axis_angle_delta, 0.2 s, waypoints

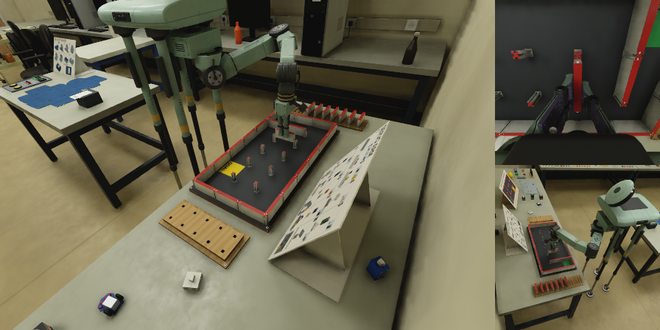R 627 -31 839, 0 0 -100, 0 100 0, 11. Base. Camera 1021 -807 1382, -48 60 -64, 82 57 -7

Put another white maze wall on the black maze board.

position: 0.0 0.0 -2.0; rotation: -0.46 -0.53 -0.71 0.2; gripper: 0.0
base: 0.0 0.0 0.0
